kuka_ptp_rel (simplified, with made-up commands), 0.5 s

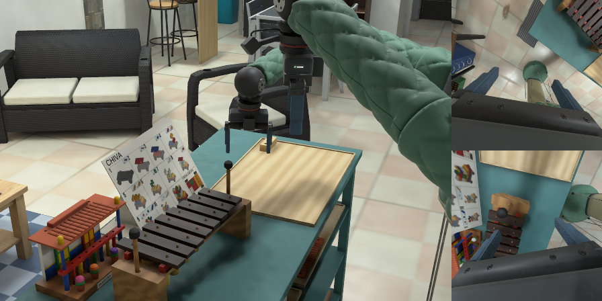R joints 102 57 -105 117 93 -83 145, 689 -274 305, 1 -1 -100, -100 -6 -1, 110. L joints 119 62 -85 117 -63 110 -120, 589 318 635, 0 0 -100, 0 -100 0, 110. Torso joints 789. Base. Camera 644 1303 1003, 6 -91 -41, -100 -7 0

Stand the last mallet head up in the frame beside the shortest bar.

R: PTP_REL {A1 0.76, A2 0.73, A3 -0.40, A4 4.86, A5 -0.01, A6 0.03, A7 4.03}
R: GRIP(110.0)
L: PTP_REL {A1 0.06, A2 -0.12, A3 0.02, A4 -0.21, A5 0.06, A6 0.11, A7 -0.05}
SET_torso({t1 -1.8})
